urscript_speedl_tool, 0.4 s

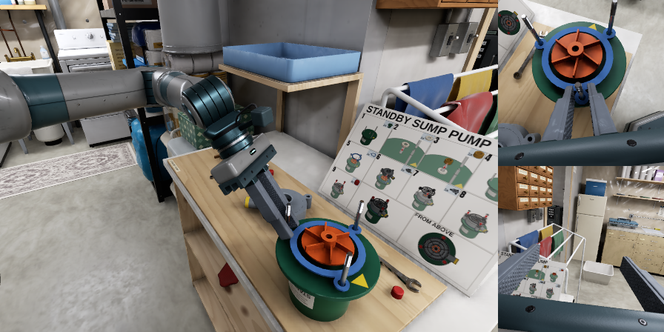R 236 -46 38, 74 7 66, 66 3 -75, 128. L 66 334 356, 52 81 -28, -46 0 -89, 21. Base. Camera 491, -1 50 87, 100 1 0

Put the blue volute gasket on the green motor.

speedl(in_tool([0.000, 0.000, 0.000, 0.00, 0.00, 0.00]), a=5) # right
rq_move(0) # right
speedl(in_tool([-0.007, 0.000, 0.011, 0.00, 0.00, 0.00]), a=5) # left
rq_move(255) # left
set_base([0.000, 0.000, 0.000])
